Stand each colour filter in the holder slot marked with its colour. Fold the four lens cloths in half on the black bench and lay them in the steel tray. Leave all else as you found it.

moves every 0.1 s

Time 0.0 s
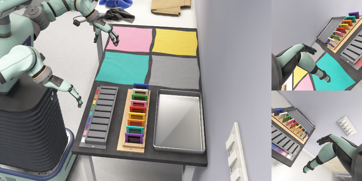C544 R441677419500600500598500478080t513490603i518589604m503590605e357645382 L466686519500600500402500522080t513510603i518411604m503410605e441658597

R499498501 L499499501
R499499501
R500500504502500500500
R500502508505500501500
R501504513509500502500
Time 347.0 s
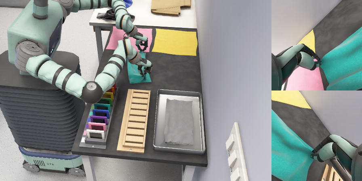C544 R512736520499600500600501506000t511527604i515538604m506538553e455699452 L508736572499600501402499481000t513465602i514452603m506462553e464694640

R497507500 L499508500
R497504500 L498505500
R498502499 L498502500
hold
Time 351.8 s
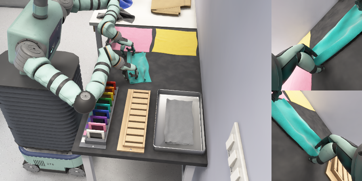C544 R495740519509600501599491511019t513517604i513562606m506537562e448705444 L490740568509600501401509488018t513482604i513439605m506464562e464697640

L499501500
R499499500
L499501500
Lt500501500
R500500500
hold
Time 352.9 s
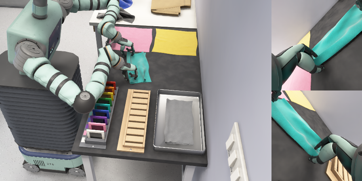C544 R494740519509600501599491511015t513519604i513557606m506537562e448705444 L490741568509600500401509488015t513481604i513443605m506464562e464697640

Rt500504500i500494500 Lt500496500i500505500
Rt500505500i501494500 Lt500495500i500505500
Rt500505500i501493500 Li500505500
Rt500505500i501494500 Lt500494500i500505500
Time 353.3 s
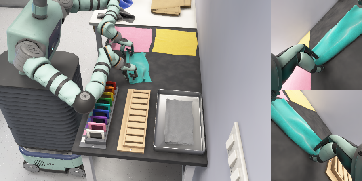C544 R494740519509600501599491511008t513523605i513550606m506537562e448705444 L489740568509600500401509488012t513481605i513448606m506464562e464697640

Rt500505500i501493500 Lt500493500i501506500
R500500500t500506500i501493499 Lt500492500i501506500
Rt500506500i501494499 L500501501t500491499i501506499
Rt500507499i501494498 L500501501t500489499i501506499
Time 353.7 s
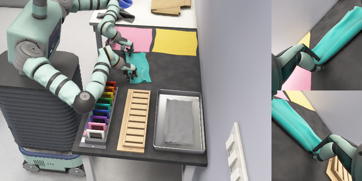C544 R494740519509600501599491511001t513526605i514543606m506537562e448705444 L489740568509600500401509488006t513478606i514455606m506464562e464697640

Rt500508499 Lt500490499i501505499
Rt500509499i500497499 Lt500492499
Lt500492499i500504499
Rt500509499 Lt500492499
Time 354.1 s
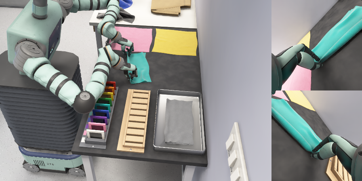C544 R494740519509600501599491511000t513529606i514542605m506537562e448705444 L490741568509600500401509488000t513472605i514458605m506464562e464697640

R500500500t500510499 Lt500492499
Ri500499500 L500501500t500491499
R500500500t501511497i501494498 Lt501493498
Rt501516495i502488495m500500498 Lt501488496i501508497m500500498
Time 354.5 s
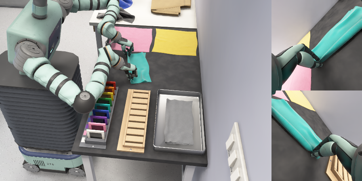C544 R494740519509600501599491511000t512531607i514543605m506537562e448705444 L489740568509600500401509488000t512470606i514457605m506464562e464697640

Rt502518494i503486494m500500497 Lt501484494i502513495m500500497
L500500500
Rm500500497 Lm500500497
Lm500500497
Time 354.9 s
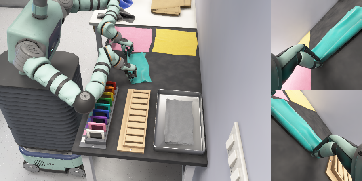C544 R494740519509600501599491511000t512532606i514543605m506537558e448705444 L490740568509600500401509488000t512471606i515458605m506464558e464697640

Rm500500497
Lm500500497
Rm500500497 L499501500
Lm500500497
Rm500500498
R500500500m500501498 L500500500m500499498
hold
Lm500499499
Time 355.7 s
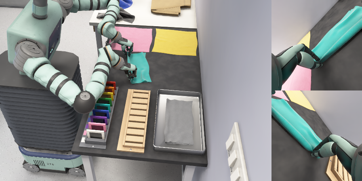C544 R494740519509600501599491511000t512532606i514543605m506538553e448705444 L490741568509600500401509488000t512471606i515458605m506463553e464697640

L499501500
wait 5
R500498500 L500498500
R500495500 L500496500
R501491500500501500500 L501490500501501500500
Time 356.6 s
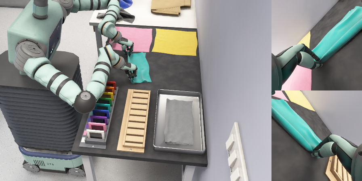C544 R495739519509600500599491511000t512532606i514543605m506538553e448704444 L490740568509600501401509489000t512471606i515458605m506463553e464697640

R501486500 L502485500
R502481500501501500500 L504480500500501500500
R505478500 L506477500500501500500
R507478500500501500500 L508477500500502500500
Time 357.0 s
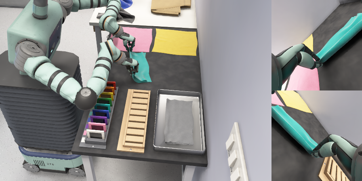C544 R497731519509600501599491510000t512532606i514543605m506538553e450700444 L493731568509600501401509491000t512471606i515458605m506463553e465692640

R508478501500502500500 L510478500
R508479500500502499500 L511478500500501499500
R509479500 L512477499500501499500
R510479499500501499500 L512478499500501499500
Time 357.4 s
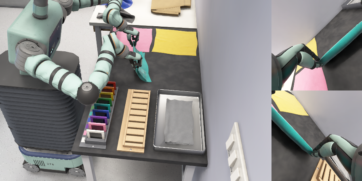C544 R502723519509600501599491507000t512533606i514543605m506538553e452694446 L498722568510600501401510492000t512471606i515458605m506463553e465686641

R510479499 L513479498500502499500
R510480498500502499500 L514481498500502499500
R511481497500502498500 L514481497500502498500
R512481496500502498500 L515482496500502498500
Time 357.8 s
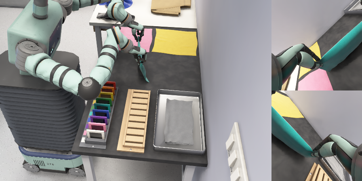C544 R507714518511599501599489505000t512533606i514543605m506538553e454689447 L505714567511599501401511496000t512470606i515458605m506463553e466683640

R512481496500502499500 L516482495500502498500
R513482495500503499500 L516482495500502498500
R513483495500503498500 L516483495500502498500
R513483495500502498500 L516483495500502498500
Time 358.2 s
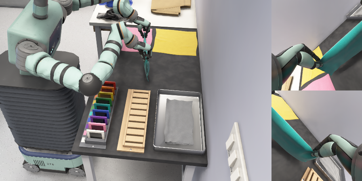C544 R513707516513599500599487501000t512533606i514543605m506538553e455685448 L513707565513599501401513499000t512470606i515458605m506463553e467681637

R513483495500502498500 L516483495500502498500
R514484493500502498500 L516485494500503498500
R514486492500502498500 L517487492
R515488490500502498500 L518488490500502498500
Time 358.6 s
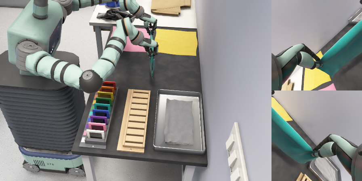C544 R520701513515599500599485498000t512533606i514543605m506538553e456682450 L521701562515599500401515502000t512470606i515458605m506463553e470680633

R515490488500502498500 L518490488
R515492487500502498500 L517493487500501498500
R515493486500502497500 L517494487500501497500
R515495486 L517496486499502497500
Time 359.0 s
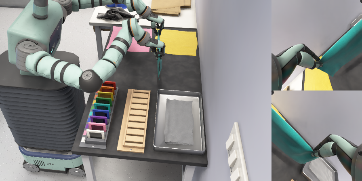C544 R528698507518598500598482495000t512533606i514543605m506538553e456682450 L530698556517598500402517504000t512470606i515458605m506463552e472680625

R515496486499501498500 L517497486499502497500
R515496486499501497500 L517496486
R515496486500501497500 L517496486500501497500
R515496486500502498500 L517496485500502497500
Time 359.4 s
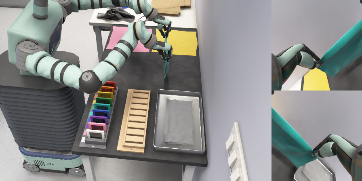C544 R535697500520598499598480494000t512533606i514543605m506538553e456682449 L539697550520598499402520506000t512470606i515458605m506463552e475681617

R515496486500502498500 L517497485
R515496486500501498500 L517497486499501497500
R515496486500501497500 L517496486499501497500
R515496487500502497500 L517496486500501497500
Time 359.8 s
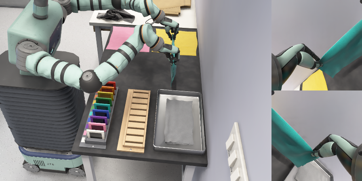C544 R543696494523597499597477492000t512533606i514543605m506538553e456682450 L547696543522597499403522508000t512470606i515458605m506463552e476680608

R515496486 L516496486500502497500
R512496488499501498500 L514497488
R509497492 L510497491499501498500
R505497495500501499500 L506497495
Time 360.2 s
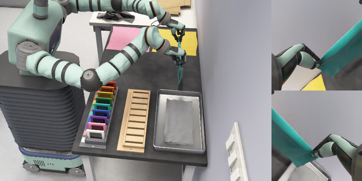C544 R549696489525597498596475490000t512533606i514543605m506538553e457682451 L553696538525597498404525510000t512470606i515458605m506463552e476679600

R502497497 L503498498
R500498500500500499500 L501498499500500499500
hold
R499498500
